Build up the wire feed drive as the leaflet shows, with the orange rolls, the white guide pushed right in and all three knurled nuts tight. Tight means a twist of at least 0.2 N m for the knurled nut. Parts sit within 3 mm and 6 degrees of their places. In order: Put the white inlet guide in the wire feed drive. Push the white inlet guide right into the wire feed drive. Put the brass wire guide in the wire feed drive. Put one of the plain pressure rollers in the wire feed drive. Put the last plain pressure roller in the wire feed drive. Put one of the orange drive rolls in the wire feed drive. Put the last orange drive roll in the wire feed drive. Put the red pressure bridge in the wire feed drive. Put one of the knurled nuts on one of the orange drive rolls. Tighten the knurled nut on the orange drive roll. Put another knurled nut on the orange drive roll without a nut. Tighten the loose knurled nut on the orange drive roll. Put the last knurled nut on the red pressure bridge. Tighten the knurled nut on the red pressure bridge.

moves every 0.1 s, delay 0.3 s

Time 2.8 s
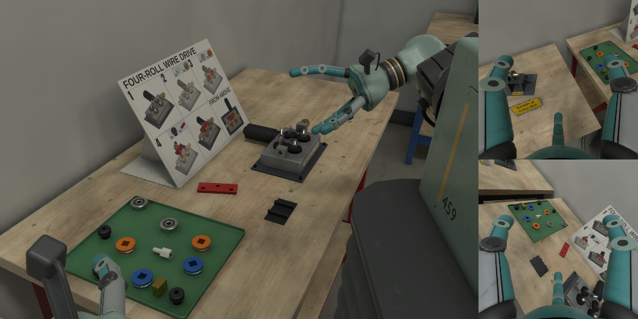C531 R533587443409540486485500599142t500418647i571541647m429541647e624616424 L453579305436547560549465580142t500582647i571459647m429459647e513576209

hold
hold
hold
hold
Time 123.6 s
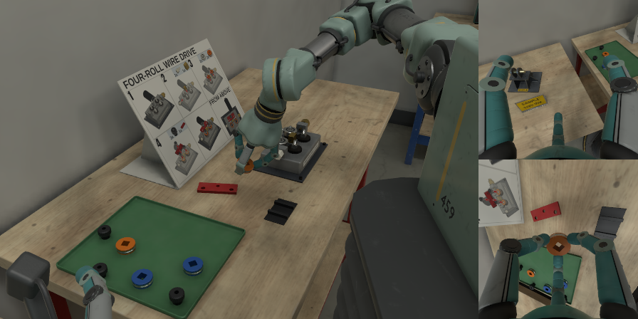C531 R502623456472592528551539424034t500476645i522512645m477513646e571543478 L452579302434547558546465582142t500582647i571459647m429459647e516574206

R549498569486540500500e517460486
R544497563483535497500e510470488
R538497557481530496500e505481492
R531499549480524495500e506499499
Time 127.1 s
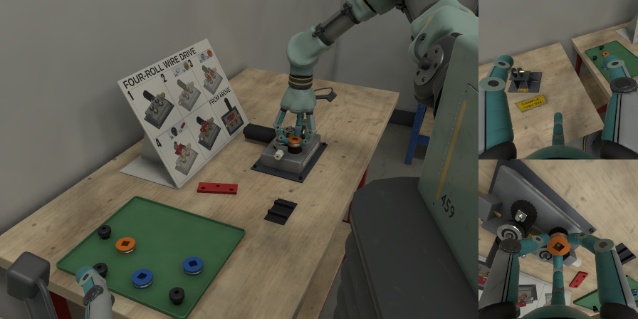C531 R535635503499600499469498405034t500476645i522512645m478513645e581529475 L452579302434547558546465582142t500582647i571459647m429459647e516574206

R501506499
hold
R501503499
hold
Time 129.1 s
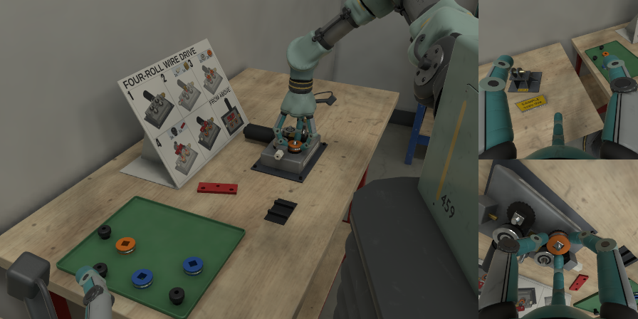C531 R535636503499600499469499405039t500474646i524513646m476515646e581530475 L452579302434547558546465582142t500582647i571459647m429459647e516574206

R461483454521496510500e486478494
R453491446521494513500t500499500i501501500e486499501
R446495440520492516500e488524508
R442497438520491519500e488546514
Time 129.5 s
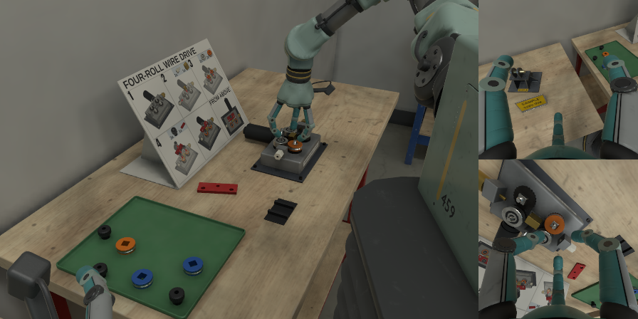C531 R530626498495599510470508405050t500467647i529516646m471517647e582520473 L453579302434547558546465582142t500582647i571459647m429459647e516574206

R438497438519490521500
R436496439516490521500
R435496440511489520500
R435497441507489518500
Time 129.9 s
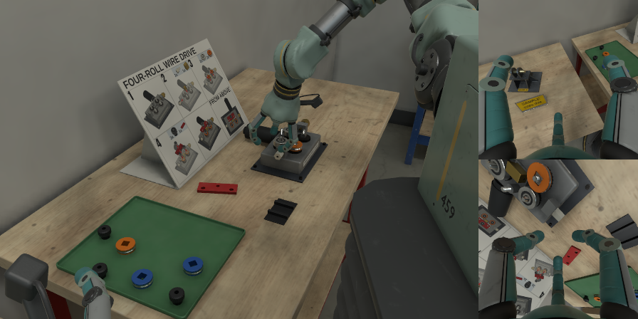C531 R515625481482594530475525406052t500466647i529517647m470516647e578523474 L452579302434547558546465582142t500582647i571459647m429459647e516574206

R435497442504488516500
R435498442502488514500
R435498443499488510500
R434498444494488501500
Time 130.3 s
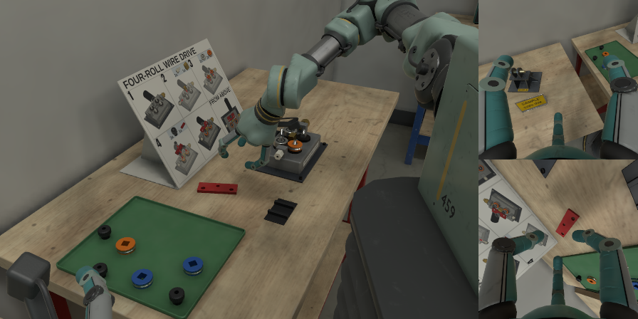C531 R494624464460583539480533408052t500466647i530517647m470516647e572548478 L452579302434547558546465582142t500582647i571459647m429459647e516574206

R432498445489488490500
R430499445485488479500
R430501445483489472500
R433505446484490469500
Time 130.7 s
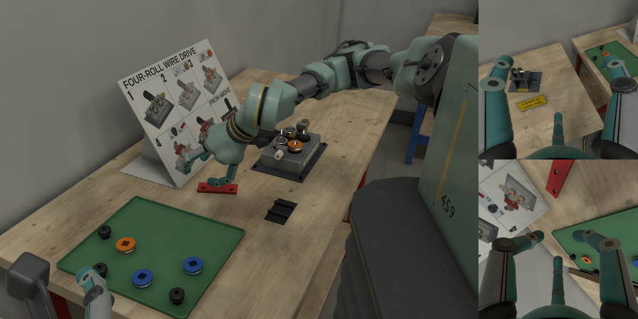C531 R474624447446578533488531406052t500466647i530517647m470516647e559577473 L452579302434547558546465582142t500582647i571459647m429459647e516574206

R438510449486491469500
R447519457489492470500
R458528466491494472500
R474532477494496479500
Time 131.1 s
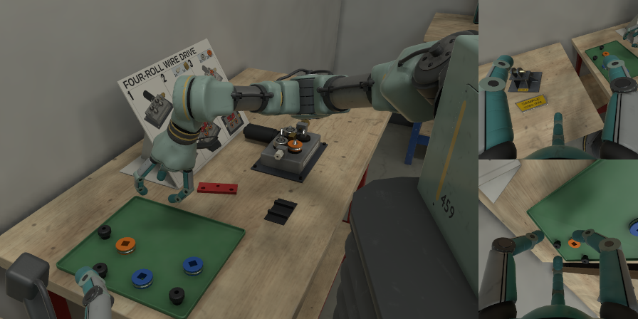C531 R453626431465593514504516401052t500466647i530517647m470516647e532587459 L452579302434547558546465582142t500582647i571459647m429459647e516574206

R487531487496498486500
R496522495
hold
hold
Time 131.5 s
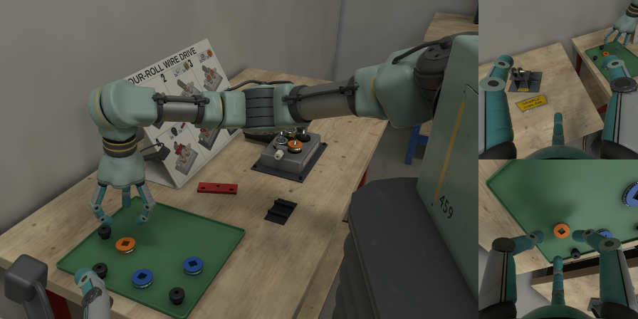C531 R439634419494600502514502401052t500466647i530517647m470516647e508586440 L452579302434547558546465582142t500582647i571459647m429459647e516574206

hold
hold
hold
hold
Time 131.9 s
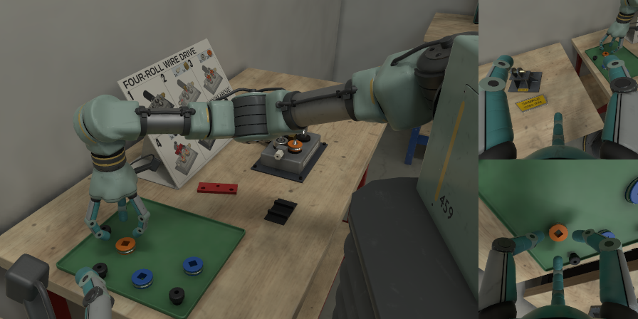C531 R437639417500600500515500401052t500466647i530517647m470516647e505587436 L453579302434547558546465581142t500582647i571459647m429459647e516574206

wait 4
R502503501500499500500
R503508501500498500500
R503514501500497500500
R503517501500496501500
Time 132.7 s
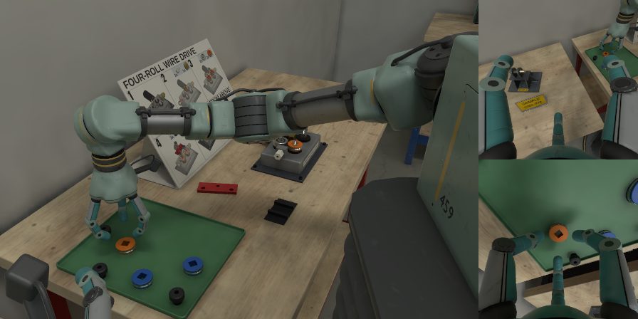C531 R437640417500600500515500401052t500466647i530517647m470516647e506587436 L452579302434547558546465581142t500582647i571459647m429459647e516574206

R503518500
R503518500
R502515500
R501511500
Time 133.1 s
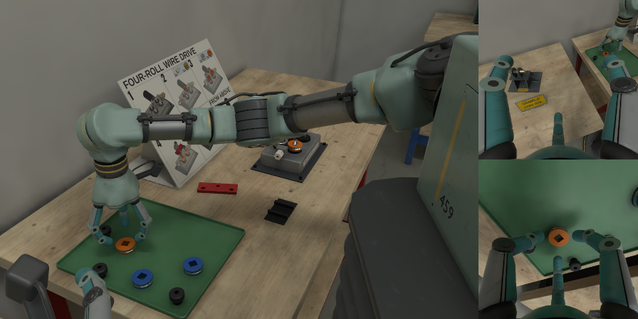C531 R438644418500600500518500402052t500466647i530517647m470516647e506589435 L452579302434547558546465581142t500582647i571459647m429459647e516574206

R501507500
R501505500t500504500i496498500m504498500
Rt500512500i490494500m511495500
Rt500504499i495497499m505497499
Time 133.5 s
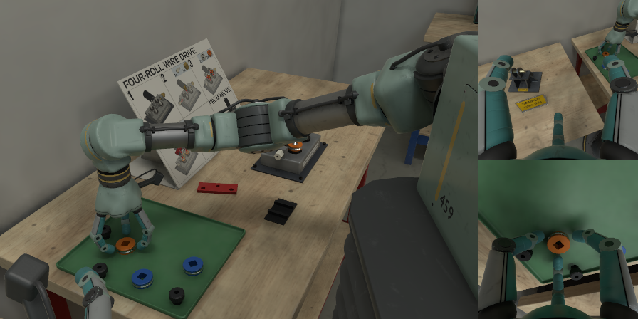C531 R438649418500600500519500402052t500466647i530517647m470516647e507592434 L452579302434547558546465581142t500582647i571459647m429459647e516574206

Rt500502500i498499500m502499500
Rt500502499i497499499m503498499
R502498500t500510497i489494496m511494496
Rt500515495i482490492m519490492
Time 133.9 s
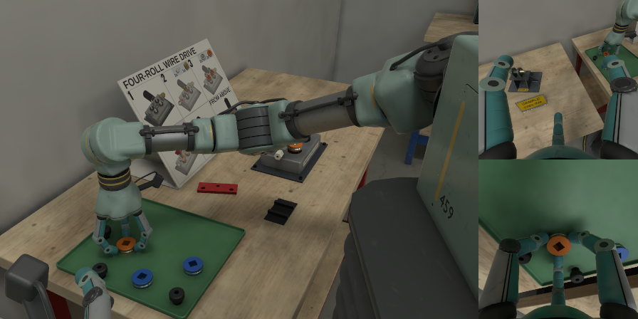C531 R438650418500600500519500402038t500473646i524513646m476514647e507592434 L452579302434547558546465581142t500582647i571459647m429459647e516574206

Rt500517494i479488490m521488490
hold
Rm520488490
hold
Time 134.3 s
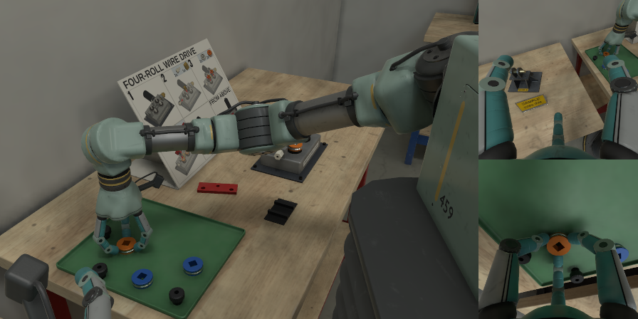C531 R438650418500600500519500402034t500475646i522513646m478513646e507593434 L452579302434547558546465581142t500582647i571459647m429459647e516574206

R501497500
R501490500
R501479500
R504463501500501502500
R508450504501503505500
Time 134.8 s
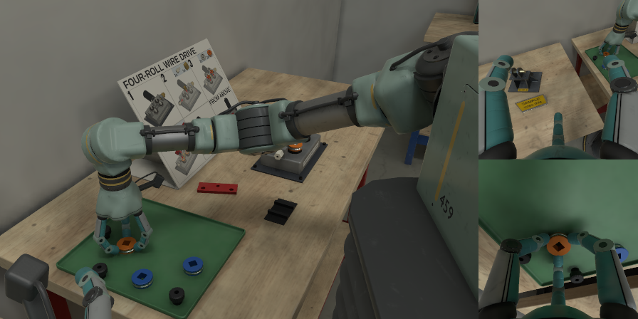C531 R438650418500600500519500402034t500476646i522512646m478513646e508593434 L452579302434547558546465581142t500582647i571459647m429459647e516574206

R519444512503507512500
R531443521504510518500
R546452531506515524500e558492559
R558463539506520528500
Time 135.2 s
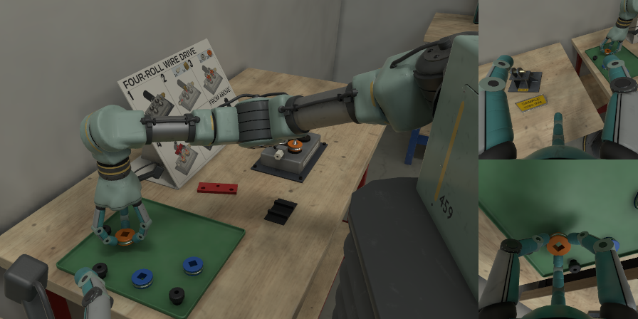C531 R439642418498600500518501402034t500476646i522512646m478513646e508589437 L452579302434547558546465581142t500582647i571459647m429459647e516574206

R568475545507525531500
R573485549507529533500
R574490551506532531500
R573494552503533525500
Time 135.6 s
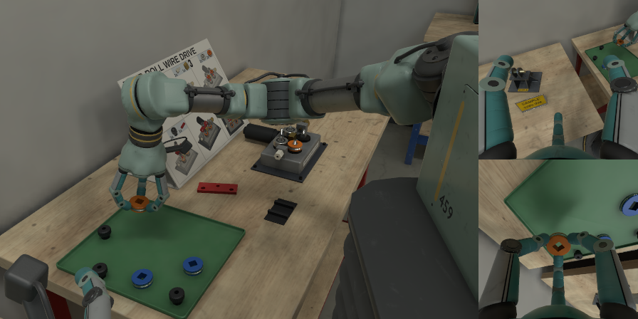C531 R449627426477597508503509400034t500476646i522512646m478513646e523586454 L452579302434547558546465581142t500582647i571459647m429459647e517574206

R571495554500534518500
R568496556496534511500
R566497559494535507500
R565497561494535506500
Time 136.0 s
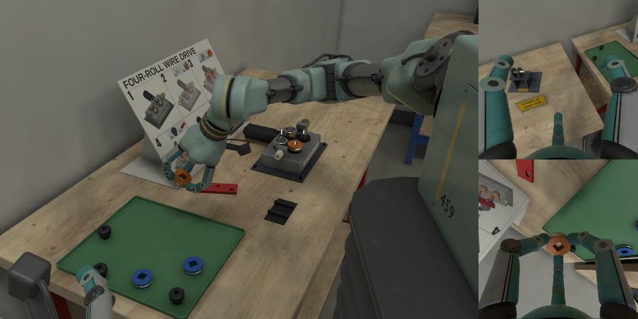C531 R470624442453584526468511406034t500476646i522512646m478513646e553579471 L453579302434547558546465581142t500582647i571459647m429459647e516574206

R564498563494535505500t500516493i480490491m519487490
R564497564493535505500
R563497566491536503500
R562496567487536501500
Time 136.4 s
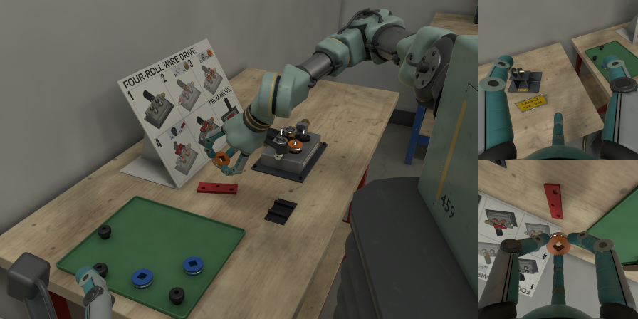C531 R490623460456580540436502423034t500476646i522512646m478513646e570555478 L452579302434547558546465581142t500582647i571459647m429459647e516574206

R559497565483535498500
R554496561480531496500
R549496555477528495500
R542495549478524495500
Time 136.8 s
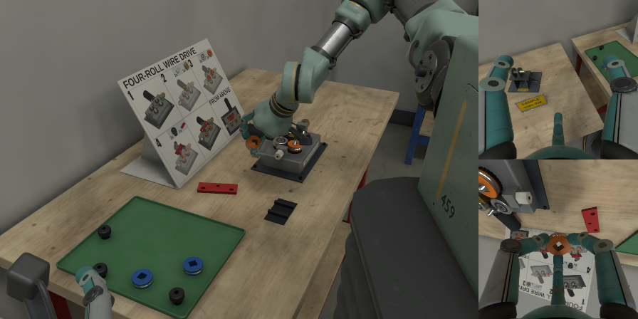C531 R509623480469583547412494452034t500476646i521513646m478513646e576528475 L452579302434547558546465581142t500582647i571459647m429459647e516574206

R534494544480519496500e492482493
R528494541483516496500e506503501
R526495537484513497500i482488490e521522508
R530501537482512496500e527537512
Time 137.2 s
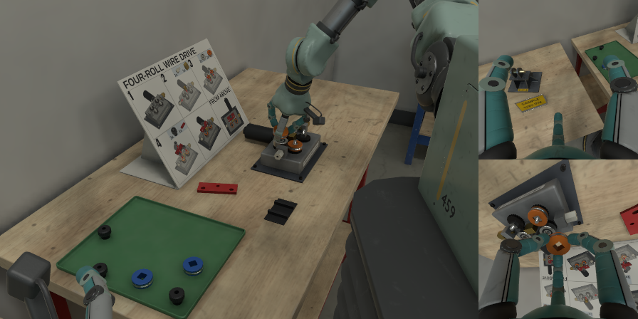C531 R526624497487593534402492483034t500476646i521513646m478512646e577513470 L453579302434547558546465582142t500582647i571459647m429459647e516574206

R534506538479512495500e520548515
R531513533480509496500e508547514
R521519522485506497500
R511517511
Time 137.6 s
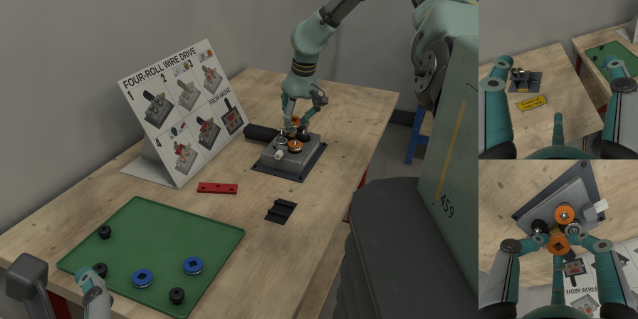C531 R535623510495598518400495501034t500476646i521513646m478512646e581516471 L452579302434547558546465581142t500582647i571459647m429459647e516574206

R505511504
hold
hold
hold
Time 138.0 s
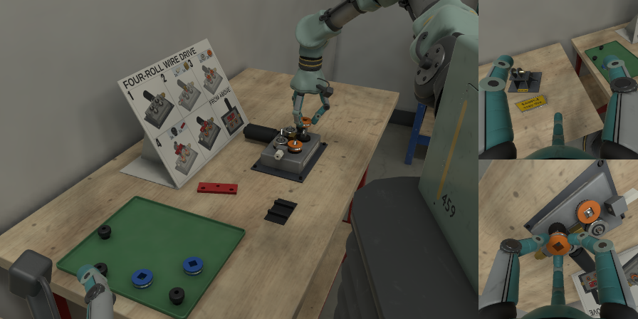C531 R543628518500600501400500509034t500476646i521513646m478513646e582529475 L453579302434547558546465582142t500582647i571459647m429459647e516574206

hold
hold
hold
R500498498
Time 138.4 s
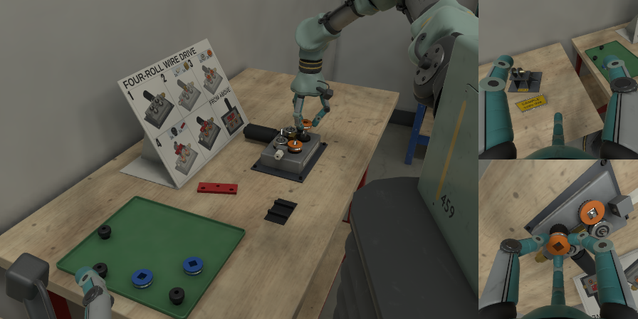C531 R544630519500600500400500510034t500476646i521513646m478513646e582530475 L452579302434547558546465582142t500582647i571459647m429459647e516574206

R500498497
Ri483488491
hold
hold
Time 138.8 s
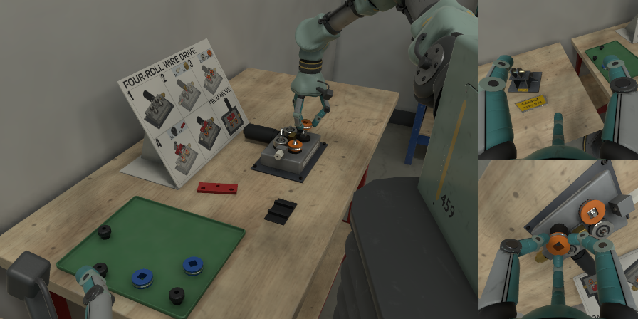C531 R544630519500600500400500510034t500476646i521513646m478513646e582530475 L452579302434547558546465582142t500582647i571459647m429459647e516574206

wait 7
R501499499500500501500
R501501499
R501503499
R501505499
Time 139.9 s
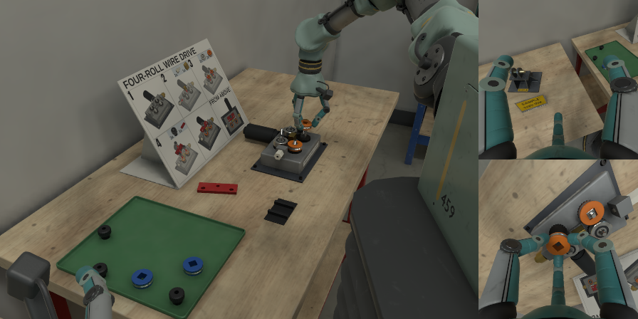C531 R543630518500600500400500510034t500475646i521512646m478513646e582530475 L452579302434547558546465582142t500582647i571459647m429459647e516574206

R501505499
R501506499
R501506499i483488491m518486490
R501506499
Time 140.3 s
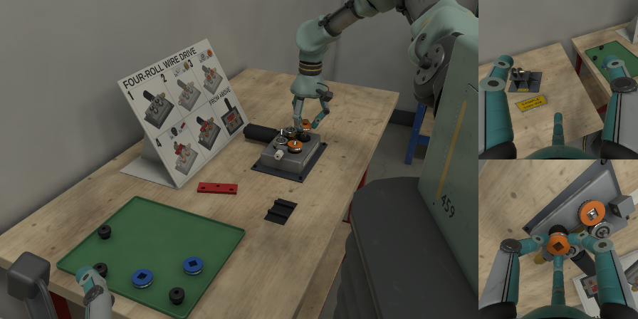C531 R543631518499600500400499510034t500475646i521512646m478513646e582531475 L452579302434547558546465582142t500582647i571459647m429459647e516574206

R501506499
R501506499
R501506499
R501506499
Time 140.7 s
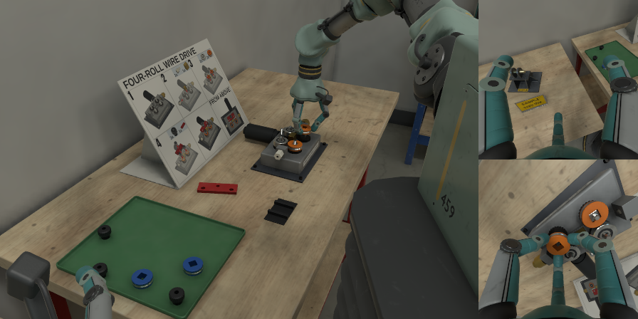C531 R543634518499600500400499510034t500475646i521512646m478512646e581532476 L452579302434547558546465582142t500582647i571459647m429459647e516574206

R501505499
R501505499
R501506498
R501505498
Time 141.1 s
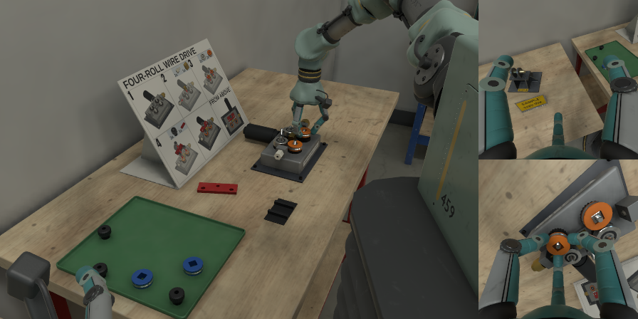C531 R543636518499600500400499510034t500475646i521512646m478512646e581534476 L452579302434547558546465582142t500582647i571459647m429459647e516574206

hold
hold
hold
R501498499
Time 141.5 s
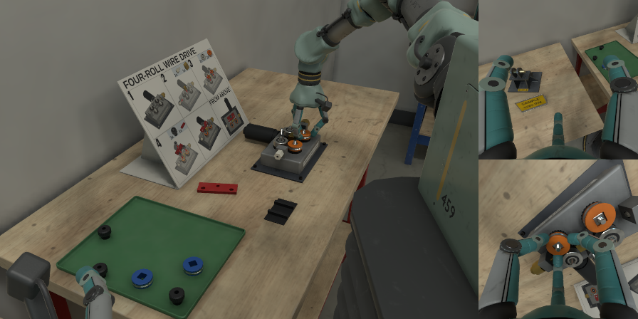C531 R543638518499600500400499510034t500475646i521512646m478512646e580535476 L453579302434547558546465582142t500582647i571459647m429459647e516574206

hold
hold
hold
hold
hold
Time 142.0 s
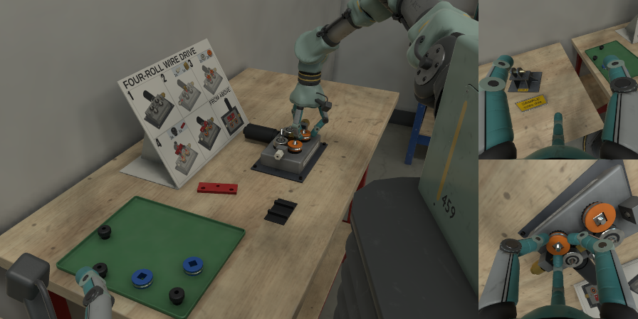C531 R543638518499600500400499510034t500475646i521512646m478512646e580535476 L452579302434547558546465582142t500582647i571459647m429459647e516574206

R501499499t500510496i491493496m510493496
Rt500501500i499499500m501499500
Rt500499500i501501500m499501500
R501498499t500498500i502501500m498501500
R501491499t500497500i502501500m497501500
R500481499
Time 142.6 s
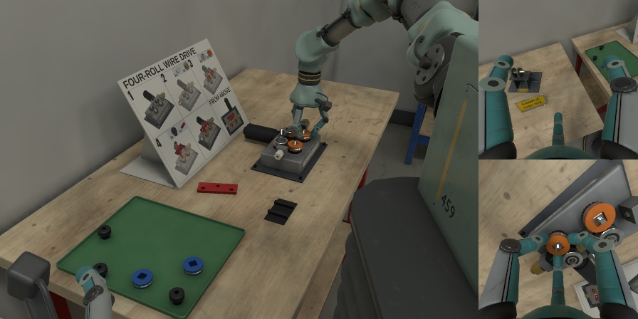C531 R543638518499600500400499510035t500474646i522513646m478512646e580535476 L452579302434547558546465582142t500582647i571459647m429459647e516574206

R498464497m498501500
R494453493
R483455484i501501500
R473465476
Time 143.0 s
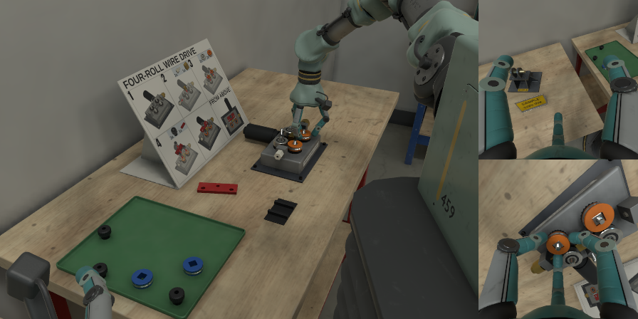C531 R543636518499600500400499510040t500471647i524514646m476513646e581534476 L452579302434547558546465582142t500582647i571459647m429459647e516574206

R468479473t500499500i501501500m499501500
R471489477500500499500
R481495484i501500500
hold
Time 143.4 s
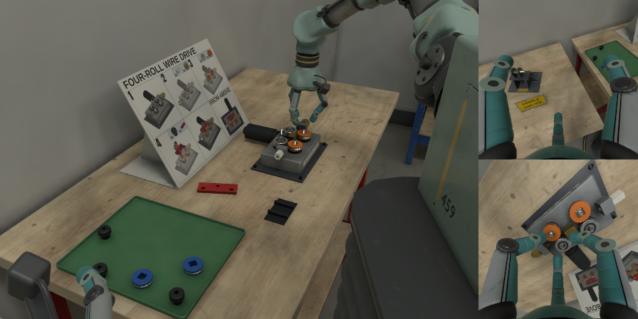C531 R539624515499600500400499510042t500471647i525514646m475514646e582526474 L453579302434547558546465582142t500582647i571459647m429459647e516574206

hold
hold
R501498498
hold
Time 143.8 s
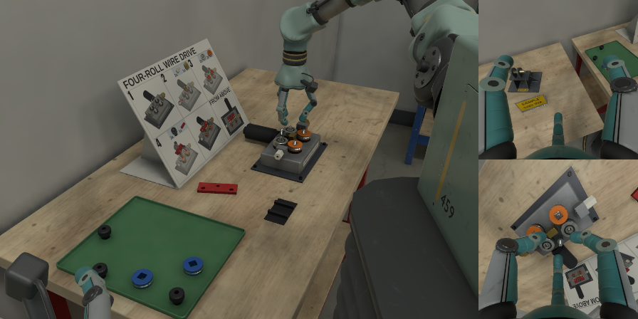C531 R532621510500600500400500510044t500470647i526515647m474515646e580525474 L452579302434547558546465582142t500582647i571459647m429459647e516574206

hold
Rt500493502i507504502m494504502
Rt500479504i521512505m479512505
Rt500462503i536521503m465521503
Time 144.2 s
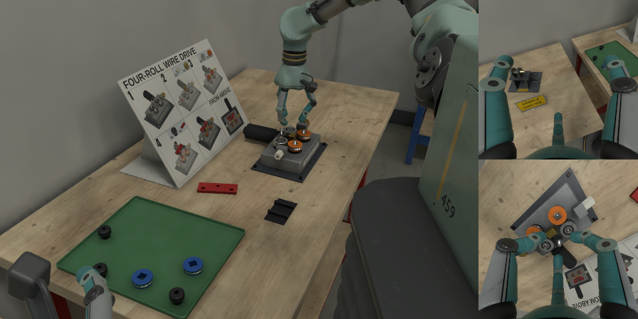C531 R531621509500600500400500510044t500470647i526515647m474515646e580525474 L453579302434547558546465582142t500582647i571459647m429459647e516574206

Rt500459499i536521499m463522499
Rt500469496i527516495m473516495
Rt500483496
Rt500492498
